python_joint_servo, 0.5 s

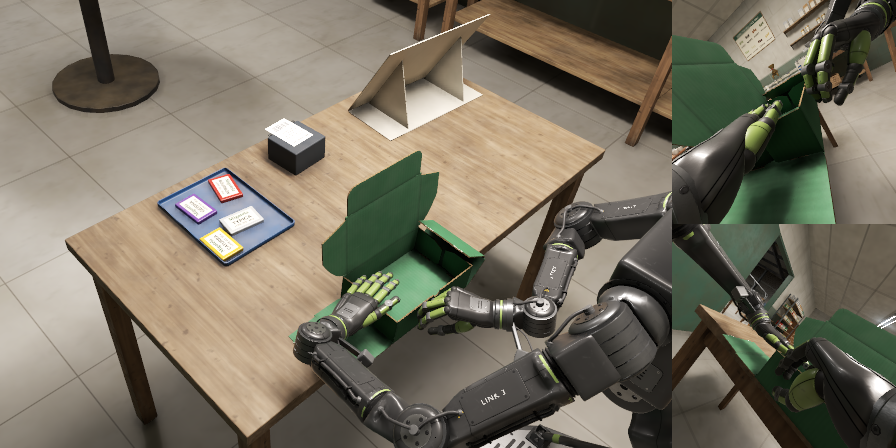R joints 48 5 -103 108 -32 -75 86, 362 185 854, 55 36 -75, 62 43 66, 15, tips 15 31 125, 23 61 126, 6 62 125, -10 40 66, -21 39 60. L joints 32 47 -38 69 126 -73 -85, 465 233 809, -3 -53 -85, -23 83 -51, 28, tips 53 -106 73, 27 -143 97, 4 -153 102, -17 -145 97, -41 -122 86. Torso joints 402. Base. Camera -57 936 1921, 50 -53 -69, -70 -71 5
right.servo_j([0.846, 0.081, -1.789, 1.885, -0.556, -1.306, 1.500])
right.gripper.move(0.015)
right.move_thumb(0.015, 0.031, 0.125)
right.move_index(0.023, 0.061, 0.126)
right.move_middle(0.006, 0.062, 0.125)
right.move_ring(-0.010, 0.040, 0.066)
right.move_little(-0.021, 0.039, 0.060)
left.servo_j([0.566, 0.825, -0.660, 1.202, 2.200, -1.277, -1.485])
left.gripper.move(0.028)
left.move_thumb(0.053, -0.106, 0.073)
left.move_index(0.027, -0.143, 0.097)
left.move_middle(0.004, -0.153, 0.102)
left.move_ring(-0.017, -0.145, 0.097)
left.move_little(-0.041, -0.122, 0.086)
torso.move(0.402)
base.move(0.000, 0.000, 0.000)

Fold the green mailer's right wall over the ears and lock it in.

right.servo_j([0.847, 0.080, -1.788, 1.885, -0.554, -1.305, 1.499])
right.move_thumb(0.015, 0.032, 0.124)
right.move_middle(0.006, 0.061, 0.125)
left.servo_j([0.548, 0.805, -0.668, 1.204, 2.182, -1.258, -1.503])
left.gripper.move(0.029)
left.move_thumb(0.055, -0.104, 0.075)
left.move_little(-0.040, -0.120, 0.089)
